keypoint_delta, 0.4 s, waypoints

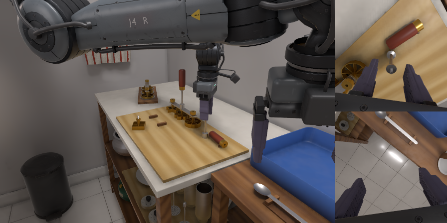R 179 180 266, 9 99 13, 96 -5 -27, 94. L 129 309 720, 0 100 0, -40 0 -92, 45. Base. Camera 417, -1 38 92, 100 3 0

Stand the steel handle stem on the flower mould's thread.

R500500500 L501514500514500537482500463
